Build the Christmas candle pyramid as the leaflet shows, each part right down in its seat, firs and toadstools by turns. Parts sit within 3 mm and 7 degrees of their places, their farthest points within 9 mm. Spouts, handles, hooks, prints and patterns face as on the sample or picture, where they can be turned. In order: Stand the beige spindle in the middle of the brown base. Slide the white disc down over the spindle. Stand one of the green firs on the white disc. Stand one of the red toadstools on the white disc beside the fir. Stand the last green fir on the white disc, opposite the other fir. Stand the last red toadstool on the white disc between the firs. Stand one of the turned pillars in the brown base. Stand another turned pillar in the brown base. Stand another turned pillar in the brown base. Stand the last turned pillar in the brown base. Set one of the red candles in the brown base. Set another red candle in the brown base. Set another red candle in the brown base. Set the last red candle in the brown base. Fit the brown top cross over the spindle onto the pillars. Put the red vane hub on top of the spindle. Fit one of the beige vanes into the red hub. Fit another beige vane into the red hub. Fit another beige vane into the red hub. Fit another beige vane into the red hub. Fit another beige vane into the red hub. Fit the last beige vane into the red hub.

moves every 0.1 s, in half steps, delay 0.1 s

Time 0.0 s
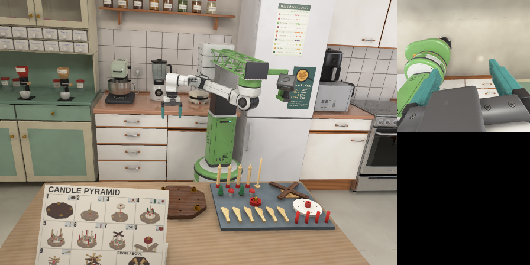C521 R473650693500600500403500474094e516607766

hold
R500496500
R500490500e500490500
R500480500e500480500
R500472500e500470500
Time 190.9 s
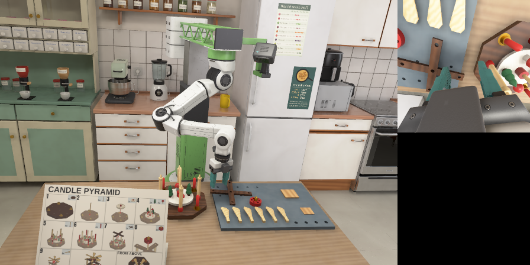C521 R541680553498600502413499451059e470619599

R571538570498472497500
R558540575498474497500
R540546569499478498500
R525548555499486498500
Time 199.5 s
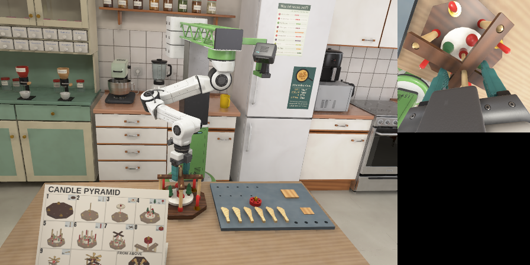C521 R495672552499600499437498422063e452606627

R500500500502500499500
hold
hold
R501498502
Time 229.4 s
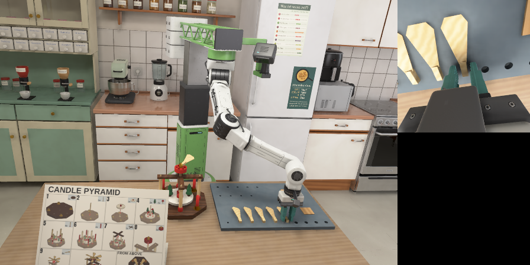C521 R614702524500600500600500509026e543610560

hold
R500498500500500500474
hold
hold
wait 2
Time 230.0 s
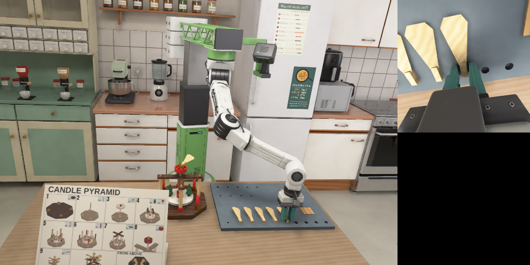C521 R614702524500600500600500509013e543610560

hold
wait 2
R500498500
R500486500
R498468501
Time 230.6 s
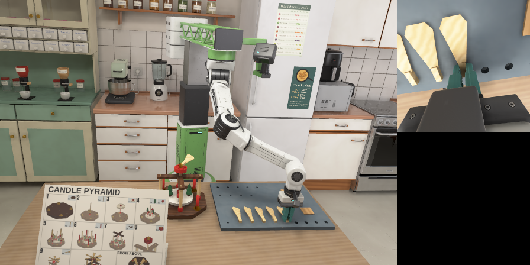C521 R614702524500600500600500509011e542610560

R494442501500504500500
R485420502500510500500e465456483
R469418502500520500500e450452485
R451430503502530499500
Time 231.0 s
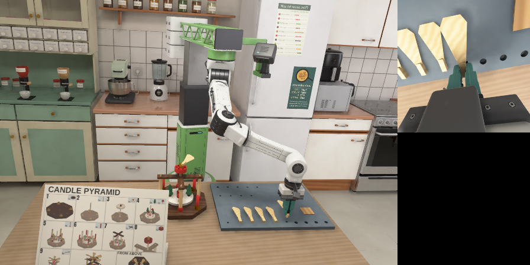C521 R611688524500600499600500504011e534602557

R442452504503536501500
R439470503501538502500
R439480503500538500500
R438480504500540500500
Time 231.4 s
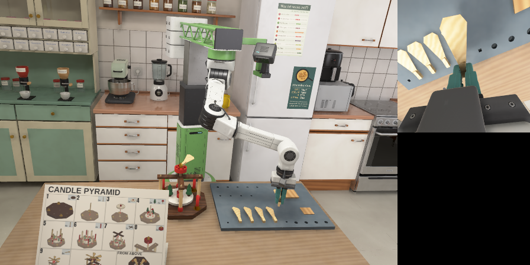C521 R599679525500600500597500478011e520599558

R437482507500540500500e440492512
R439482506500538500500
R439482506502538499500
R440482507502540499500
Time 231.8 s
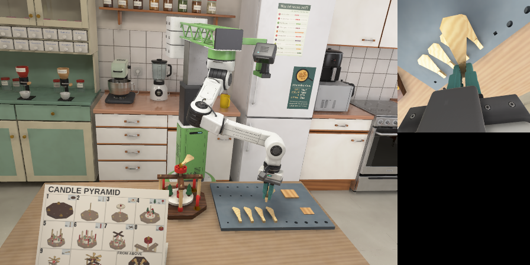C521 R586675526501600499587499450011e507598561

R440482507500540500500
R440480507500538500500
R440480507501538502500
R438482508501540502500e450490525
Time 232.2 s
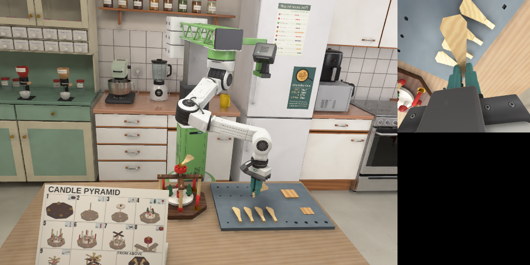C521 R574672527501600499571499430011e498598565

R440482507500540500500
R438480508500538500500
R439478510500538500500
R441480509500538500500
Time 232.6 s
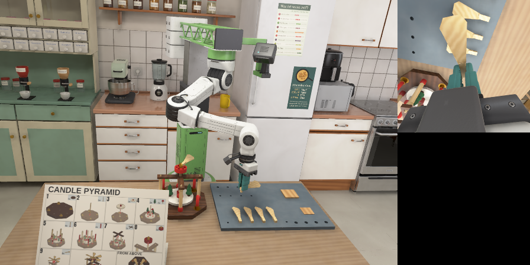C521 R559667529501600499545499411011e484596573

R441480509500540500500
R440480512502540499500
R440480512500538500500e457490537
R441480514500538500500e459488538
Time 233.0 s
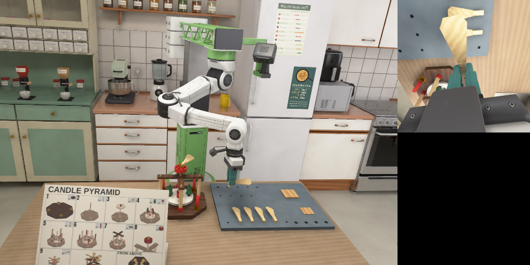C521 R548663531501600499520499402011e476596579

R441478514500540500500
R439478515500540500500
R440480516500538500500
R442478515500538500500
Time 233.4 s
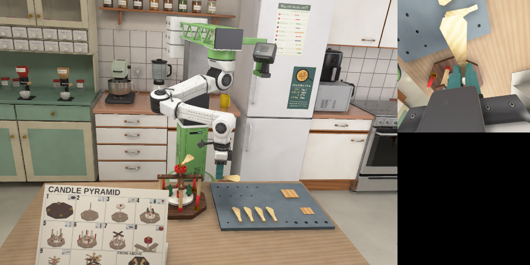C521 R534658534501600498487498401011e465594591

R443478517500538500500
R441478518501540502500
R442478520502540499500e471486542
R442476520500538500500
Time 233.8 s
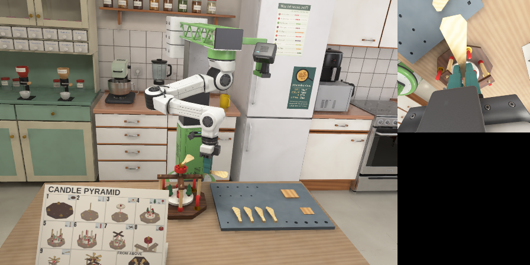C521 R521654538500600498459498409011e458592600

R440476521500538500500
R441476523500540500500
R442476524500540500500
R445478525500538500500
